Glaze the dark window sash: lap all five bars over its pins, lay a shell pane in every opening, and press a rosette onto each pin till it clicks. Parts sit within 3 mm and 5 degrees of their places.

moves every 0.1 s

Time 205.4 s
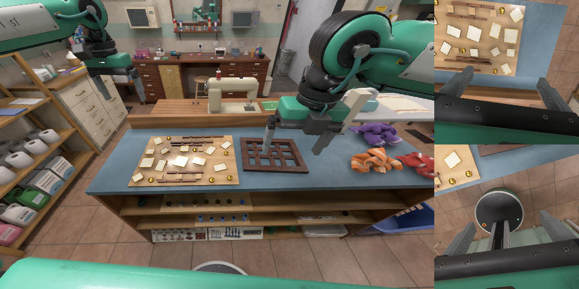C543 R545567312501600500600499493110e633526291 L423559364500600500400500506110e366516291

R500499499 L500499499
B500496500
B502486498
B503473496
R506501499 B505460495
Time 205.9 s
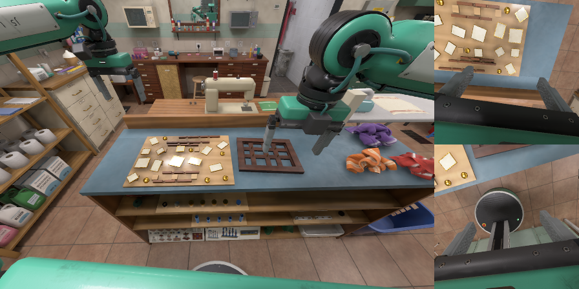C543 R545567312501600499600499493110e633526291 L424559364501600500400501506110e366516291

B505448494
B506440493
B507436492
L500499498 B507437492
B507438492
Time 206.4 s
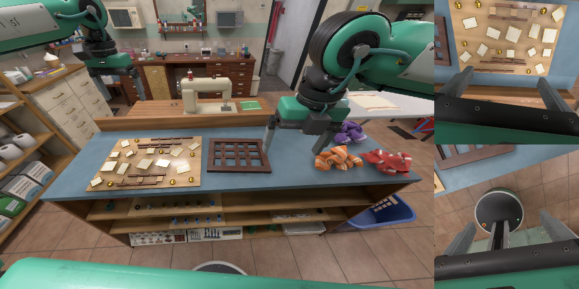C543 R544567312501600499600499493110e629526291 L423559364500600500400500506110e362516291

R499499499 B506444493
B505453494
B504464495
B502477496
hold
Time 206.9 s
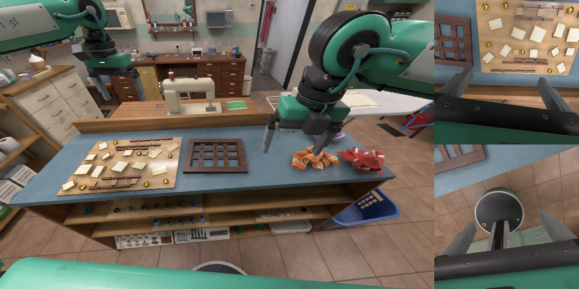C543 R544567312500600499600500493110e631526291 L422559364500600500400500506110e364516291

hold
hold
hold
hold
hold
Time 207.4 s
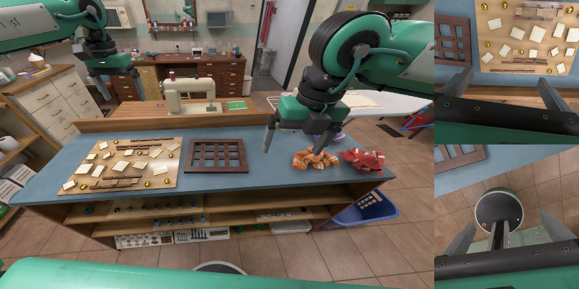C543 R545567312501600499600499493110e633526291 L423559364500600500400500506110e366516291

hold
hold
R500499499 L499498498500500500460
R505497498 L499494496500497500460
R511494497 L498489494500494500460
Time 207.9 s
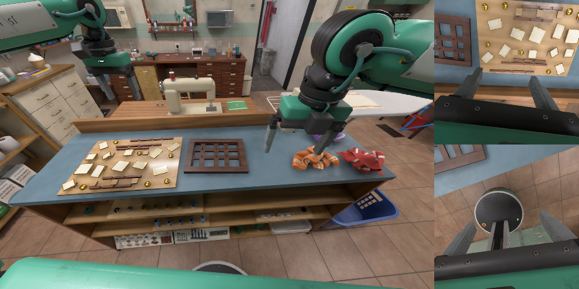C543 R546567312501600499600499493110e634527290 L423558364500600500400500503070e366516291

R518491494 L497491489500489500460
R523488493 L495496486500485500460
R525486493 L492504482500481500480
R524487494 L490509481500478500500e488504485
R519490496 L490514479500476500500
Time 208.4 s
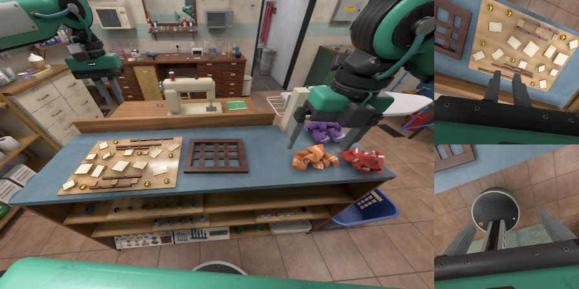C543 R557561310500600499600500493110e641529282 L419559356500600500404500471021e361517285

R512493497 L490518479500476500500
R506497498 L490522479500476500500
L490526480500476500500
L490529480500476500500e486514485
L490531479500476500500e486517485
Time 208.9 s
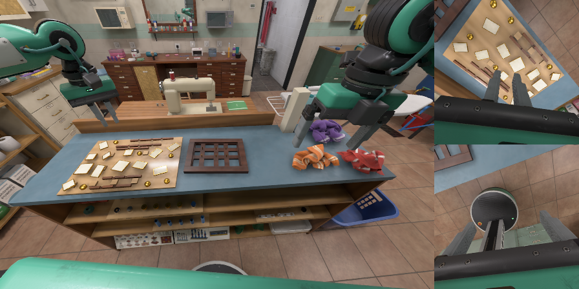C543 R559560309501600499600499493110e643530279 L414572346500600500425500433021e353524277

L490534479500476500500e484527487
Re499497499 L490538479500476500500e484532489
L490543480500476500500e484536488
R500499499 L490545479500476500500
L490549479500476500500
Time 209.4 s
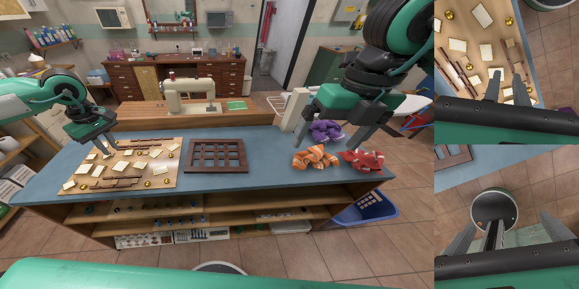C543 R559560309501600499600499493110e643529279 L409592336500600500456500410021e345540269

L491551480500476500500e489531483
L492550482500476500500e492529486
L493546484500477500500e494525488
L495539488501480500500
L496533490501484500500
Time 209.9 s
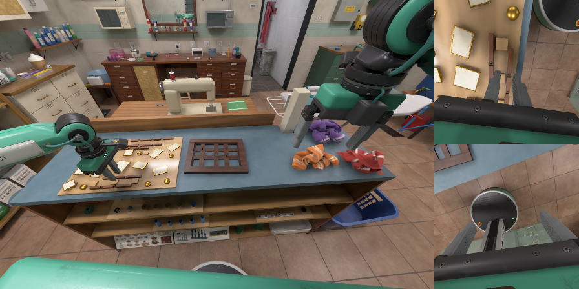C543 R559560309501600499600499493110e643529279 L405617328500600500496500400021e340554261

L498525493500489500500
L499518496500494500500
L500510498500497500500
L500503499
hold
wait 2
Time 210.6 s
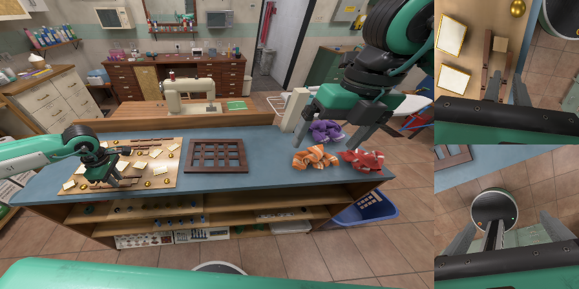C543 R559560309501600499600499493110e643529279 L404626326500600500508500400021e340556260

hold
R501499498 L501498499
hold
R501499498 L501498499
R501499498
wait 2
L499502498
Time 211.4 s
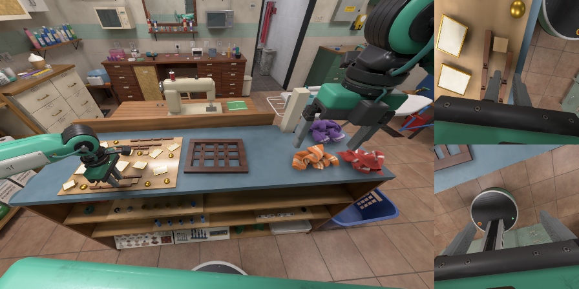C543 R560560309501600499600499493110e643529279 L404625326500600500508500400021e340556260

L497506498
L498508498500499500500
L499509499
L500510499
L500510499
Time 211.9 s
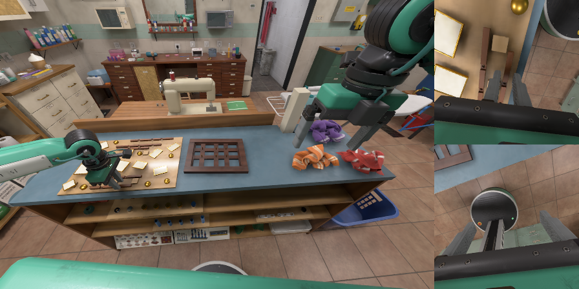C543 R560560309501600499600499493110e643529279 L403630326500600500509500400021e340557260

L501507499
L501503499
hold
hold
L500499499500500500479
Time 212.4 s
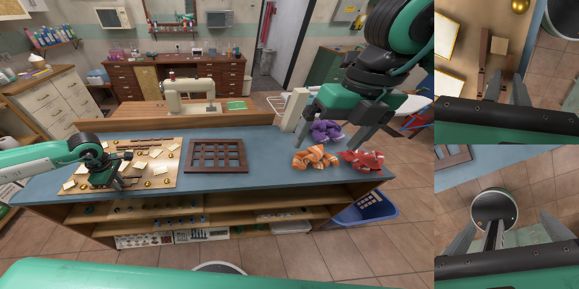C543 R560560309501600499600499493110e643529279 L403632326500600500509500400021e340557261

hold
hold
hold
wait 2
L501487499
L502476499500501500500
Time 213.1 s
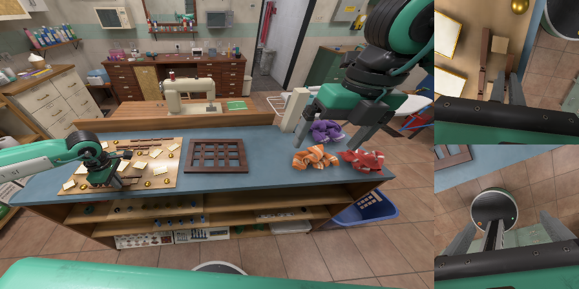C543 R560560309501600499600499493110e643529279 L403631326500600500509500400008e340557260

L507478501500503500500
L514487503500506500500
L526492508500510501500
L536493511500515500500
L547493514500519500500
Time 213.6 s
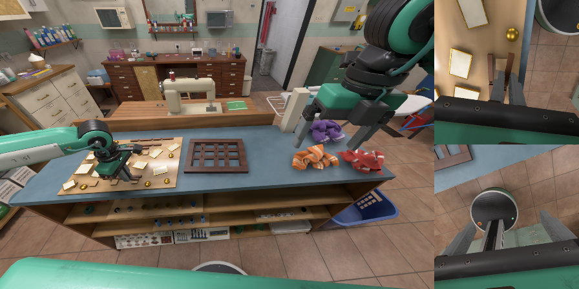C543 R560560309501600499600499493110e643529279 L415623330500600499491499400008e343552270

L553493516500521500500
L557494518500523500500
L556495518500523499500
L556496517501523499500e540487552
L556496517501523499500e544486549
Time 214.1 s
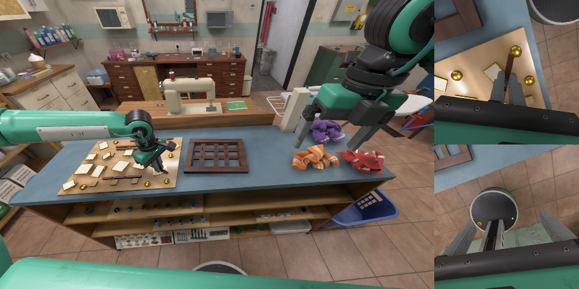C543 R560560309501600499600499493110e643529279 L444621339500600500452500413008e360544299

L556497517500523499500
L556498517500523499500
L556499518500523500500
L555500518501523500500
L556501517501523499500e552501532
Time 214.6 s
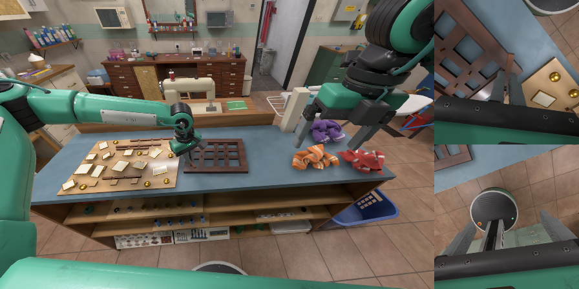C543 R560560309501600499600499493110e643529278 L473621349500600500420500440008e385541321

L555502517501523499500e553502528
L555503517500523500500e554505525
L553504517500522500500e552508521
L548504515500522499500
L541504513501522499500
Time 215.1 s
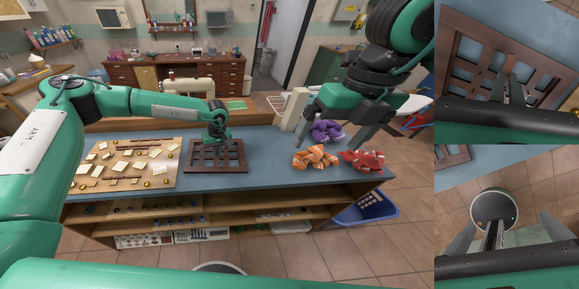C543 R559560309501600499600499493110e643529278 L500623358500600499403500477008e412544333

L531504510501519499500
L523504507501515499500
L514503505500510500500
L508503502500507500500
hold
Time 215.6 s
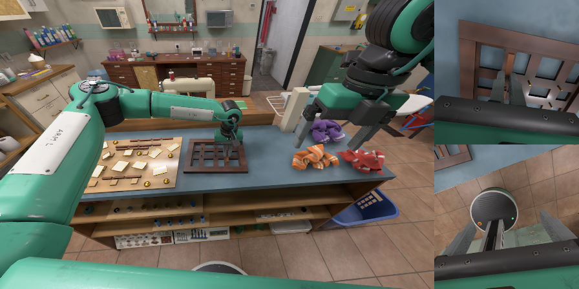C543 R559560309501600499600499493110e643529278 L510625361500600500400500499008e423547336

L500500499
hold
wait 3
L497499499
hold
hold
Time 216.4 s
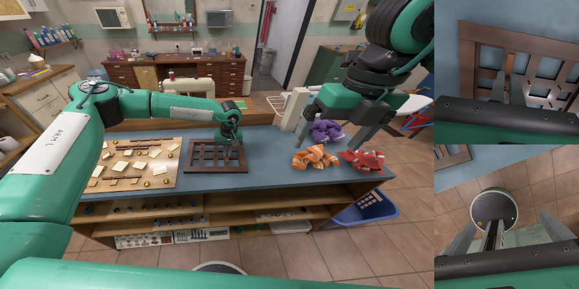C543 R559560309501600499600499493110e643529278 L510625362500600500400500498008e423548336

hold
hold
L499502499
L498505498
hold
hold
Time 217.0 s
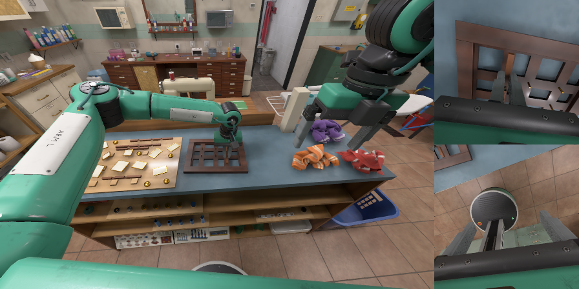C543 R560560309501600499600499493110e643529278 L510627361500600500400500499008e423548336

hold
L499500499
L499502499
L499505499
L499507499
L499508499
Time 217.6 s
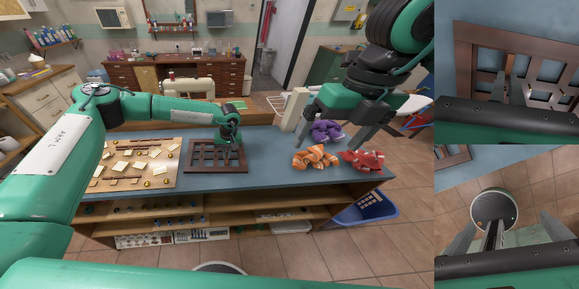C543 R560560309501600499600499493110e643529278 L510629361500600500400500499008e423549336

L499508499
L499507499
L499505499
L499502499
hold
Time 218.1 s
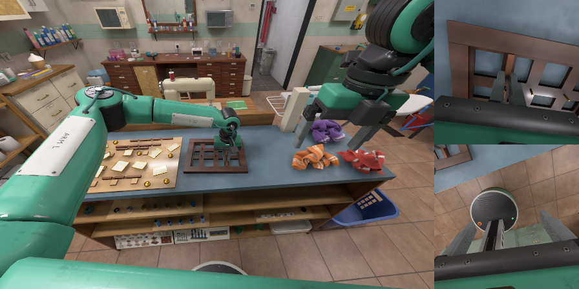C543 R560560309501600499600499493110e643529278 L510632361500600500400500499008e423551336

hold
L499500499500500500510
hold
hold
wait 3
L499486499
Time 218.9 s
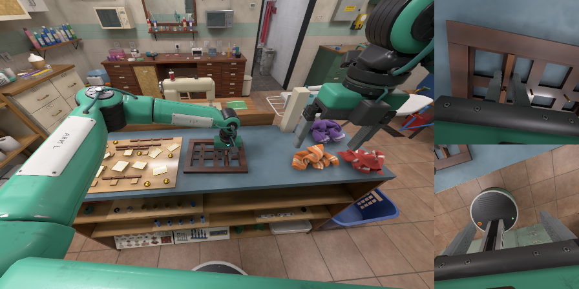C543 R560560309501600499600499493110e643529278 L510632361500600500400500499018e423552336

L498476499
L493477498501497500500
L485488495500495500503
L475493494500491500500e478493495
L465494493500488500500e469491492
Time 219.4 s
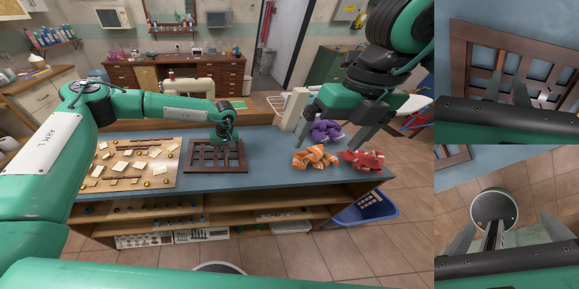C543 R559560309500600499600499493110e643529278 L504624360500600500400500491021e417547335

L456493491500485500500e459491488
L449493489500482500500e455494485
L446493488500481500500e451494481
L446495488500481500500e453497479
L447495488500481500500e454497476
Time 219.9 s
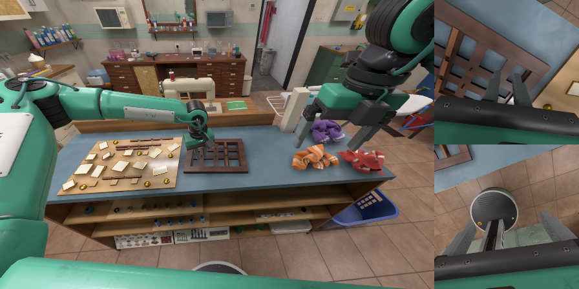C543 R560560309500600499600499493110e643529278 L479621355500600501408501461021e393543326

L447497488499481500500e456499474
L447497488499481500500e457498471
L447497488500481501500e458501469
L446498488500481501500e458505466
L447498488500481500500e461506464
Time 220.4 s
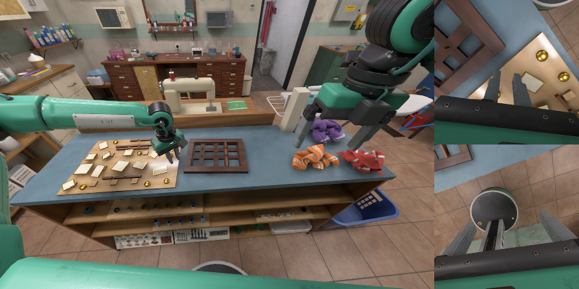C543 R560559309501600499600499493110e643529278 L454620349500600500424501435021e370542309

L447499488500481500500e462506461
L447500488500481501500e465507460
L447501488500482501500e468510459
L447501488500482500500e472511458
L447501489500481500500
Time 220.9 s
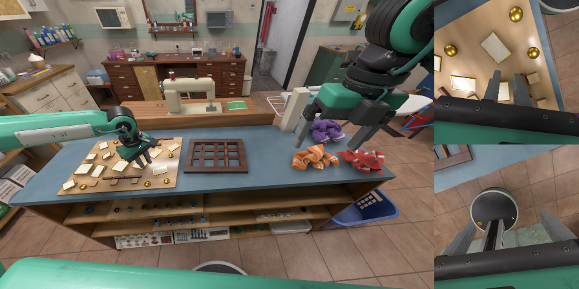C543 R560559309501600499600499493110e643529278 L424621343501600500454501411021e351547287

L447502489500481500500
L447503488499481501500
L449503488499481501500
L455503489500481501500
L461504491500481500500
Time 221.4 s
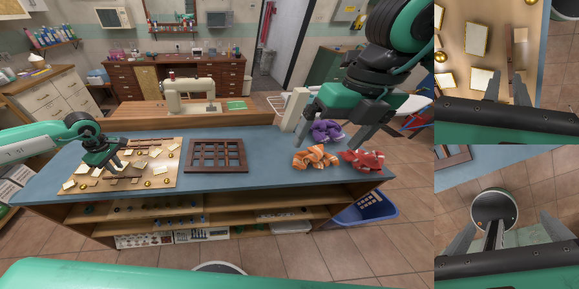C543 R560559309501600499600499493110e643529279 L397622337500600500487500401021e341555264

L469504493500484500500
L477503495500488501500
L486503496500492501500
L492502497500495501500
hold
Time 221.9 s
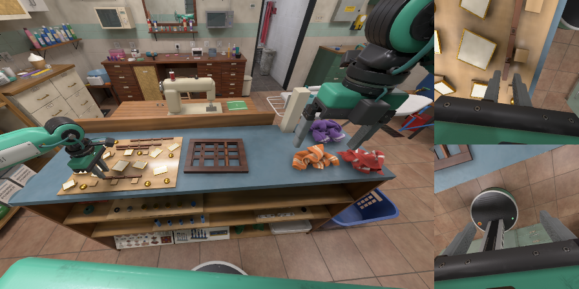C543 R560559309501600499600499493110e643529279 L386625335500600500507500400021e339559256

hold
hold
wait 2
L502499499
hold
hold
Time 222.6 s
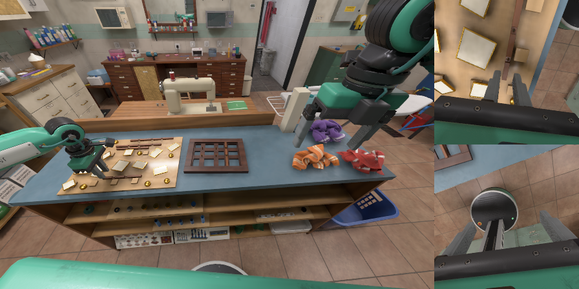C543 R560559309501600499600499493110e643529279 L386625335500600500507500400021e339559256

hold
L502507500
L502516500
L501517500
L500513499
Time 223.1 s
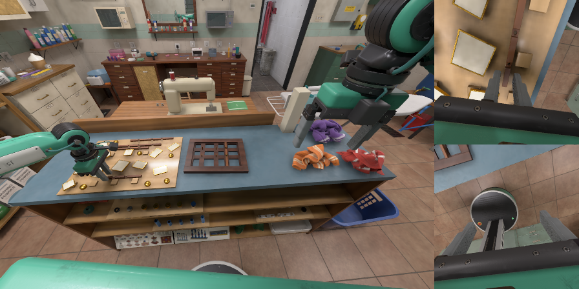C543 R560559309501600499600499493110e643529279 L387631335500600500507500400021e339559257

L501507499
L501503499
hold
hold
L501498499500500500479
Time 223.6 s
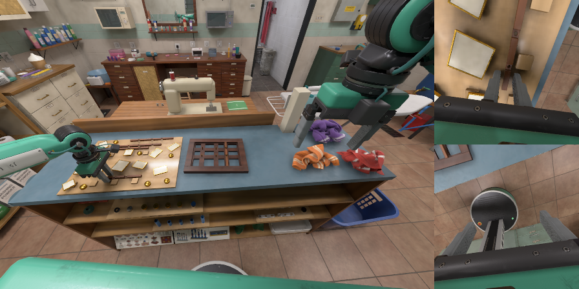C543 R560559309501600499600499493110e643529279 L387632335500600500507500400021e339559257

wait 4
L500499499
hold
hold
hold
L501487499
L502476499
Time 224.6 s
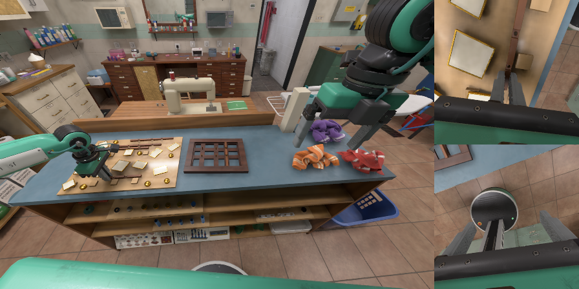C543 R560559309501600499600499493110e643529279 L387631335500600500507500400008e339559257

L507478501501502500500
L514488505500505500500e503491512
L524493510500510500500e506487525
L534493515500514500500e510483535
L543494517500517500500e515483544
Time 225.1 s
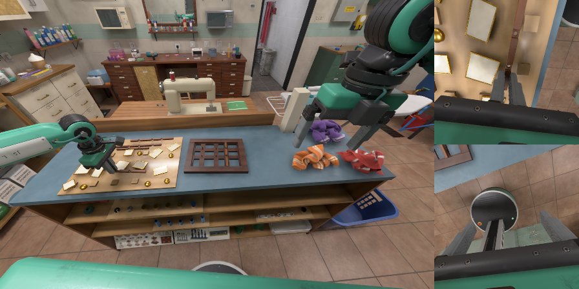C543 R560560309501600499600499493110e644529279 L396624340500600500495500400008e342555265

L550493520500519500500
L553494521500521499500
L553495522500521499500
L553496522500521499500
L552496521501521500500e534487548
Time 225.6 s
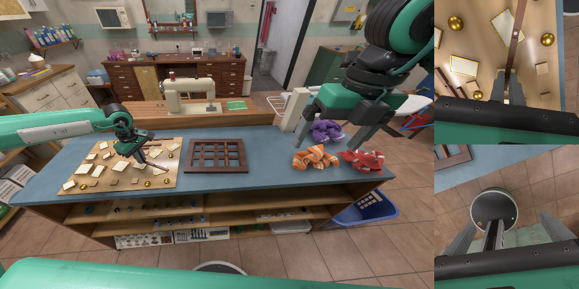C543 R560560309501600499600499493110e643529279 L422622351500600499459499409008e354547291

L552497521501521500500e537488546
L552497521501520500500e538492543
L553499521500520499500e542495542
L553499522500521499500e543497539
L552500522500521500500
